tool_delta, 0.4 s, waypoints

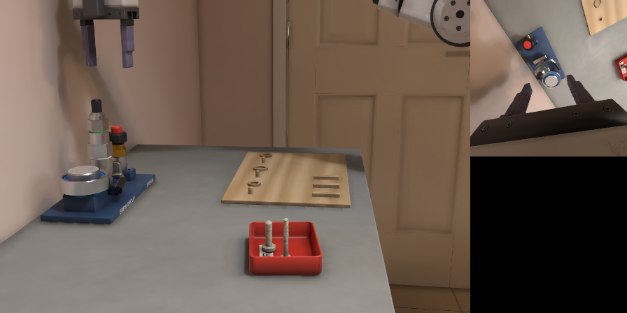R -231 91 1035, -1 100 -1, 91 0 -41, 70. Base. Camera 360, 0 26 97, 100 2 0

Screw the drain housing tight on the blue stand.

R513539477499500498500 B500500500
